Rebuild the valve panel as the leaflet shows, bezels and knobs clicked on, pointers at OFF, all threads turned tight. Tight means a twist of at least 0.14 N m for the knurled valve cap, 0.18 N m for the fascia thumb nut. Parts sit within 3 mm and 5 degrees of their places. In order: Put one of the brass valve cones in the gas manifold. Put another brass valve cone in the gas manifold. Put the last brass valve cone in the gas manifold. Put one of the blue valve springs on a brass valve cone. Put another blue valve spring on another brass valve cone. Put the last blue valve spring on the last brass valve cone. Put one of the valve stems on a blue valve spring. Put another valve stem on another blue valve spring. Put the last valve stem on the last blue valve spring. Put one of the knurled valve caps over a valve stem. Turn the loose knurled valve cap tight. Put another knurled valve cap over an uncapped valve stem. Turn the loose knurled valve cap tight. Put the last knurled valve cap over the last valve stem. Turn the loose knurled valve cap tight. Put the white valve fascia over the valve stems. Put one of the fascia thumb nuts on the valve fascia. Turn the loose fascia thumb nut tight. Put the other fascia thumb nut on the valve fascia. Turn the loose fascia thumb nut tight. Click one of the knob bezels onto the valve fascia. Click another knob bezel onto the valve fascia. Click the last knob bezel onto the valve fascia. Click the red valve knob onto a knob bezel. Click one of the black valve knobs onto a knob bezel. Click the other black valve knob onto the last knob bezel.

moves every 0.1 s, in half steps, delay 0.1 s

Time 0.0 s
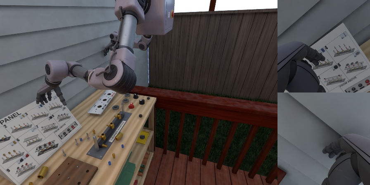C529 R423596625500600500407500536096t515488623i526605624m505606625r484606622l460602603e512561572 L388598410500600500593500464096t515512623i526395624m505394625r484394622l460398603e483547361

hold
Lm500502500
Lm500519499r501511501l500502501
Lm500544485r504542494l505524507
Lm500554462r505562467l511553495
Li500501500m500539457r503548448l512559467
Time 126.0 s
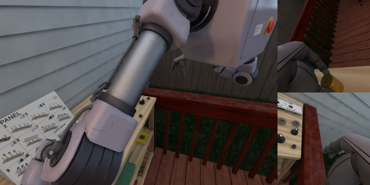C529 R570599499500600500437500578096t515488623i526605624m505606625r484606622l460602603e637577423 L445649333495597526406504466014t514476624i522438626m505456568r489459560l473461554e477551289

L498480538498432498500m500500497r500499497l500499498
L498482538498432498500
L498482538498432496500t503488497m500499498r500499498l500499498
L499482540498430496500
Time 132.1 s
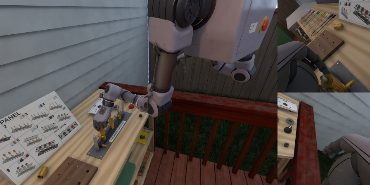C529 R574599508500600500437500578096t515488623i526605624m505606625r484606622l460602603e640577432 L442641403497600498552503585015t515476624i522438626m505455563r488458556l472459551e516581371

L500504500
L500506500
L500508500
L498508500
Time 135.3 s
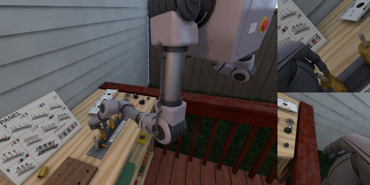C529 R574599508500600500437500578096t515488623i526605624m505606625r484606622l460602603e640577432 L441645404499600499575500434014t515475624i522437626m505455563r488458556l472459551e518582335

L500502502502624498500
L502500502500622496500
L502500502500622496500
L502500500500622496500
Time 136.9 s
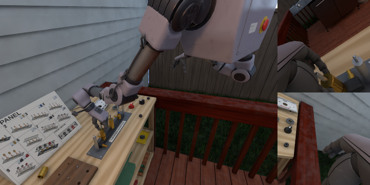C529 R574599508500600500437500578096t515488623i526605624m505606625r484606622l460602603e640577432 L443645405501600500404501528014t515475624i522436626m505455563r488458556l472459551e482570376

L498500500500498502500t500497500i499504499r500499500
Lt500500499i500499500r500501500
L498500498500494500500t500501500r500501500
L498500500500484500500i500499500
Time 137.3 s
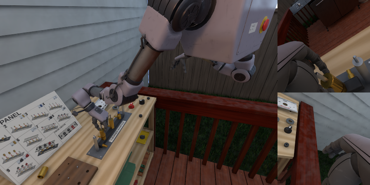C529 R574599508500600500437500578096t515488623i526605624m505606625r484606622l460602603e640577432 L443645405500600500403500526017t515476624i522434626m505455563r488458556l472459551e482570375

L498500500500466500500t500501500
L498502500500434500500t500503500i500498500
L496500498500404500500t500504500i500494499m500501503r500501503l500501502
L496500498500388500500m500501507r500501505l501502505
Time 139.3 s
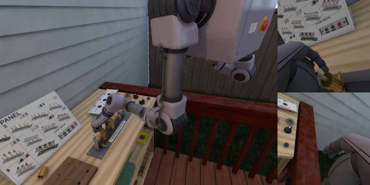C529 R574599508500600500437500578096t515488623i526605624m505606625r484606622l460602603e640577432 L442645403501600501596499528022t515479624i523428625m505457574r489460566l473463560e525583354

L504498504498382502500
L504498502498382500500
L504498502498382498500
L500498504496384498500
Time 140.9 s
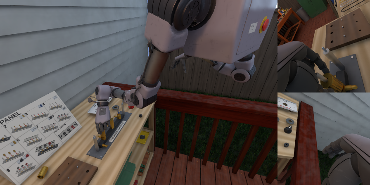C529 R573599508500600500437500578096t515488623i526605624m505606625r484606622l460602603e640577432 L443645404500600500497500600016t515477625i522434626m505457574r489460566l473463560e503576380

L500502498500538500500t501494499i500504499l500500499
L498502500500572500500t501489498i500507498m500500497r500500497l500500497
L498502498502604500500t500488497i499511496
L500500496500622500500m500500497r500500497l500500497
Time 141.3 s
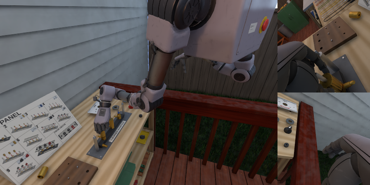C529 R573599508500600500437500578096t515488623i526605624m505606625r484606622l460602603e640577432 L442645404500600500544500590014t515474624i522435625m505457572r489460564l473463557e513580373

L498500496500626500500t500489498i499511497m500500497r500500497
L498500498500626500500m500500497r500500497l500500498
L496500498502626500500m500500497r500500497l500500498
L496500498502626500500m500500497r500499497l500500498
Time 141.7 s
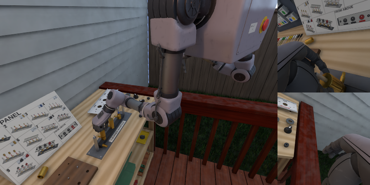C529 R574599508500600500437500578096t515488623i526605624m505606625r484606622l460602603e640577432 L442645403501600499597499523013t515474624i522435625m505457568r489460560l473463555e525583354

L496500498502626500500
L496500500502622500500m500500497r500499498l500499498
L496500500504620500500
L496500502504622500500
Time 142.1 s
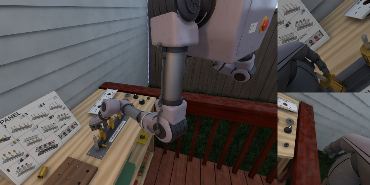C529 R574599508500600500437500578096t515488623i526605624m505606625r484606622l460602603e640577432 L441645404501600499581499441013t515474624i522435625m505456564r488459557l473462552e520582336

L498500502502622500500m500499498r500499499l500499499
L498500504502624498500
L498500504502624496500
L498500504502626496500
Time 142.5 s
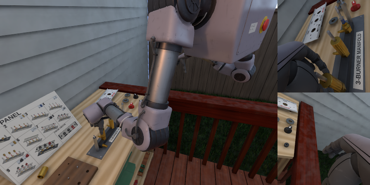C529 R574599508500600500437500578096t515488623i526605624m505606625r484606622l460602603e640577432 L441645404500600498508498400014t515474624i522436625m505455563r488458556l472461552e500577329

L500500504502626498500r500499499l500499499
L500498504502626498500
L502498502502624496500
L502498504500628496500
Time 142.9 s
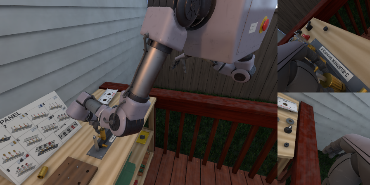C529 R574599508500600500437500578096t515488623i526605624m505606625r484606622l460602603e640577432 L442645405499600500436499423014t515474624i522435625m505455562r488457556l472460551e487575340

L502500502500628496500
L504500502498628498500
L504498502498624498500
L504498502498586498500
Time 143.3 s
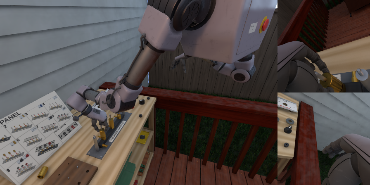C529 R573599508500600500437500578096t515488623i526605624m505606625r484606622l460602603e640577432 L442646405500600501401499511013t515474624i522435625m505455562r488457555l472460551e481570372

L504498504498540498500
L502498502
hold
Lt501491498i499510497
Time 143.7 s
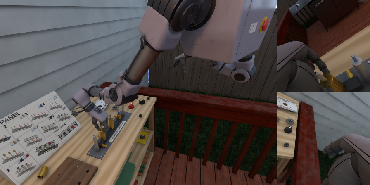C529 R573599508500600500437500578096t515488623i526605624m505606625r484606622l460602603e640577432 L442645405500600500404500528014t515474625i522435625m505455562r488457555l472460551e482570376

Lt501496499i500504499
L502500502500498500500t500501500i500499500
hold
L500500502500496500500i500499500
L500500502500486500500t499500500i500499500
L498500500500470500500t499502500i500498500
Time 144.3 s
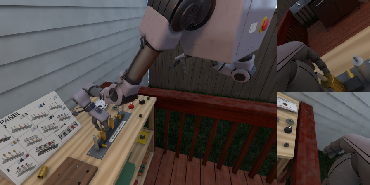C529 R574599508500600500437500578096t515488623i526605624m505606625r484606622l460602603e640577432 L443645405500600500403500526017t515476625i522433626m505455562r488457555l472460551e482570376

L498500498500440500500t500504500i500495500
L496500498500410500500m500500501r500501501l500500501
L496500498500390500500t500501500m500501506r500501505l500501504
L496500498500382500500m500502507r500503506l500501504
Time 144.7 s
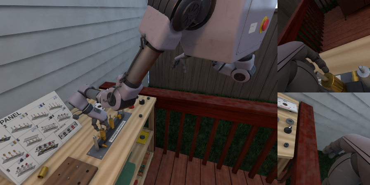C529 R573599508500600500437500578096t515488623i526605624m505606625r484606622l460602603e640577432 L442645405500600499402500478022t515480625i523429626m505456563r488458556l472460551e481573361

L496500498502382500500t500499500m500501507r500502507l500501505
L496500496502384500500m500500506r500501505l500501504
L498500496502384500500r500500504l500501504
L500500496502384502500
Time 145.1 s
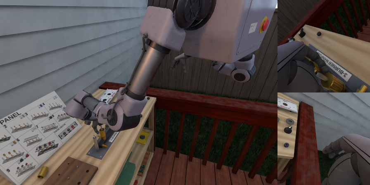C529 R573599508500600500437500578096t515488623i526605624m505606625r484606622l460602603e640577432 L441645405500600498441499419021t515479625i523428626m505457572r489460564l473461557e486575342

L500500498502382502500
L500500496502384502500
L500500498500384502500m500500501
L502500496500384504500
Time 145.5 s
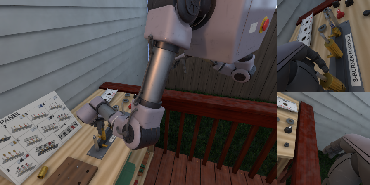C529 R573599508500600500437500578096t515488623i526605624m505606625r484606622l460602603e640577432 L441645404502600499528499404021t515479625i523428626m505457574r489460566l473462559e506579329

L502500498498382504500
L502498498498384504500
L502498500498384504500
L504500498498384504500
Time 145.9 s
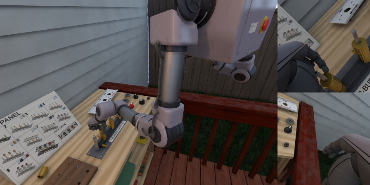C529 R574599508500600500437500578096t515488623i526605624m505606625r484606622l460602603e640577432 L441645403502600500589498455021t515479625i523428626m505457574r489460566l473462559e523583340

L504500500498384502500
L502498500496382502500
L502498502496382502500
L504498504496384502500
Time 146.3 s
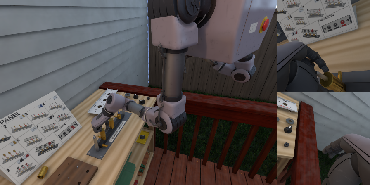C529 R574599508500600500437500578096t515488623i526605624m505606625r484606622l460602603e640577432 L442645403501600501594499534021t515479625i523428626m505457574r489460566l473462559e523583358

L504498502496382500500
L502498504498380500500
L500498504498382500500
L502498502496386498500
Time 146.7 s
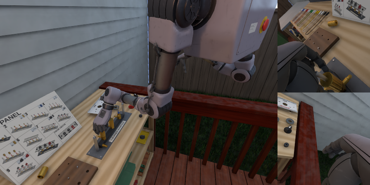C529 R574599508500600500437500578096t515488623i526605624m505606625r484606622l460602603e640577432 L443646404500600501538499592021t515479625i523428626m505457574r489460566l473462559e510579375

L502496502496422496500
L500496500498462498500
hold
hold
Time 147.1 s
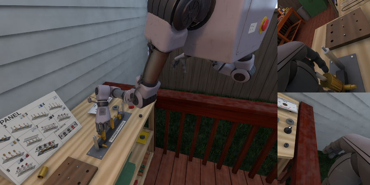C529 R573599508500600500437500578096t515488623i526605624m505606625r484606622l460602603e640577432 L443645404500600500494500600021t515479625i523428626m505457574r489460566l473462559e502576380

Lt500498500i500501500
L500500500500502500500t500495500i499505500
L500500500500504500500t500494500
Lt500495500i499505500
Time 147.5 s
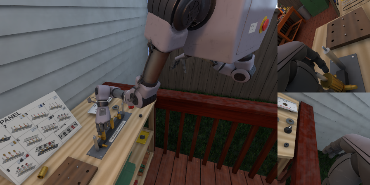C529 R574599508500600500437500578096t515488623i526605624m505606625r484606622l460602603e640577432 L443645404500600500495500600017t515476625i522431626m505457574r489460566l473462559e502576380

L500500500500506500500t500500499i499505500
L500500498500512500500t501498499i500502499
L502500498500522500500t501493498i500505498m500500499r500500499
L500500500500538500500t501487497i500508497m500500497r500500497l500500498
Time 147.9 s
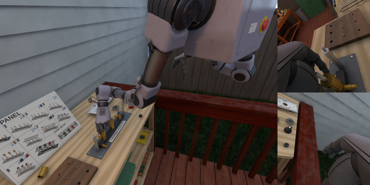C529 R574599508500600500437500578096t515488623i526605624m505606625r484606622l460602603e640577432 L443645404500600500501500600015t515476624i522434626m505457574r489460566l473462559e504577379

L498502498500572500500t500486497i499511497
L498500496500604500500m500500497r500500497l500500498
L498500496500620500500m500500497r500500497l500500498
L496500496500626500500t502488498m500500497l500500498
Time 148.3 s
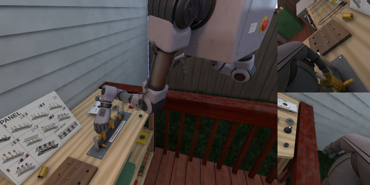C529 R574599508500600500437500578096t515488623i526605624m505606625r484606622l460602603e640577432 L443645404501600500554500584012t514473624i522434625m505457571r489460562l473462557e517582369

L496500496502624500500m500500497r500500497l500500498
L496500498502624500500
L496500498502628500500t502488497m500500497r500499497l500499498
L494500501504626500500
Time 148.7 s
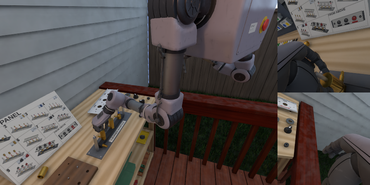C529 R574599508500600500437500578096t515488623i526605624m505606625r484606622l460602603e640577432 L442645403501600499599499512013t514473625i522434625m505457567r489460559l473462555e525583349

L496500500504624500500m500500497r500499498l500499498
L496500502504620500500
L496500504504622500500m500499498r500499499l500499498
L496500504504620498500
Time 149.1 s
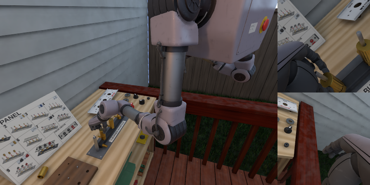C529 R574599508500600500437500578096t515488623i526605624m505606625r484606622l460602603e640577432 L441645403500600498580499440013t514473624i522434625m505457564r488459556l472461552e519582336

L498500504502622498500
L501500506502622498500
L501500506502626496500
L503500506502626496500
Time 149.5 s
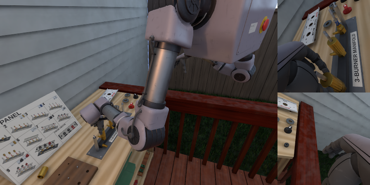C529 R573599508500600500437500578096t515488623i526605624m505606625r484606622l460602603e640577432 L441646404499600499496499400013t514473624i522434625m505456563r488458556l472460551e495576331

L502500504502626496500
L504498504502628496500
L504498504500626496500
L506500501498626496500
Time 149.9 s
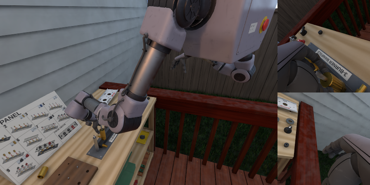C529 R573599508500600500437500578096t515488623i526605624m505606625r484606622l460602603e640577432 L441646405499600500420499440013t514473624i522434625m505456563r488458556l472460551e483574353

L506500501498624496500
L506498499498622496500
L506498499498586498500
hold
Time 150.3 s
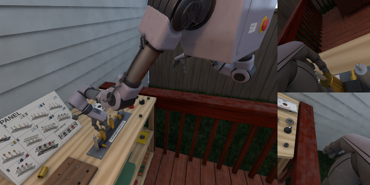C529 R573599508500600500437500578096t515488623i526605624m505606625r484606622l460602603e640577432 L442646405500600501402500520013t514473624i522434625m505456563r488458556l472460551e482570375

L502498500498510498500
hold
L502500500498500500500
L502500500
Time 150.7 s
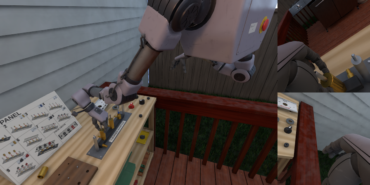C529 R573599508500600500437500578096t515488623i526605624m505606625r484606622l460602603e640577432 L442646405501600500404501529013t514473624i522435625m505456563r488458556l472460551e482569376

Lt502490498i499509498m500499500r500499500
Lt501496499i500504499
L502500500500498500500t500500499i500499500m500501500r500501500
Lt500500499m500501500r500501500
L500500500500496500500t500499500i500499500
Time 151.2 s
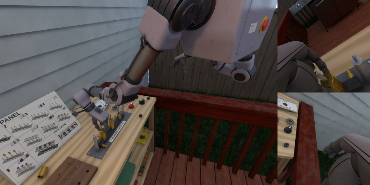C529 R574599508500600500437500578096t515488623i526605624m505606625r484606622l460602603e640577432 L443646405500600500404500528016t514476624i522434625m505456563r488458556l472460551e482570376

L500500500500486500500t500500501i500499500
L498500500500470500500t500501500i500497500
L498500500500438500500t500504500i500496500
L496500500500404500500
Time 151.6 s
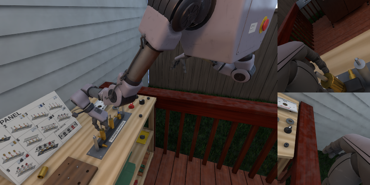C529 R574599509500600500437500578096t515488623i526605624m505606625r484606622l460602603e640577432 L442646405500600500400500506019t514477624i522431626m505456563r488458556l472460551e481570371

L496500496500382500500m500500503r500501503l500501502
L496500496500376500500t501500500i500499500m500500506r500501505l500502505
L496500498502376500500m500500506r500502506l501502506
L496500498502376500500m500500506r500501506l500501505
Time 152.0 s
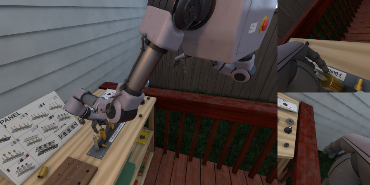C529 R573599508500600500437500578096t515488623i526605624m505606625r484606622l460602603e640577432 L442646405500600498422499438022t515479624i523429626m505456568r489459560l473462555e482574353

L498500498502376502500m500500505r500500505l500500503
L500500498502376502500m500500504l500500502
L500500498502376502500
L500500496502374504500
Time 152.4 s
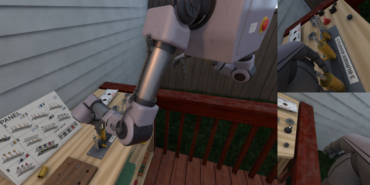C529 R573599508500600500437500578096t515488623i526605624m505606625r484606622l460602603e640577432 L441646404502600498508498400022t515479624i523429626m505456574r489460566l473462559e499577329

L500498496500378504500
L502498498500380504500
L502498498500384504500
L504500498498382504500
